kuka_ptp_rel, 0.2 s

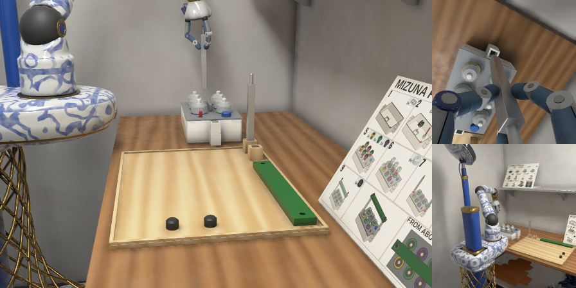R joints -72 45 -57 79 39 66 19, 514 345 273, 16 7 -98, 98 -10 15, 16, tips 0 -14 146, 15 9 146, -13 8 146. Torso joints 585. Base. Camera 315 -1283 394, 14 95 -28, 99 -15 0

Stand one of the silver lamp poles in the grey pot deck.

PTP_REL {A1 0.11, A2 0.81, A3 0.71, A4 0.88, A5 0.23, A6 -1.38, A7 -0.22}
GRIP(0.8)
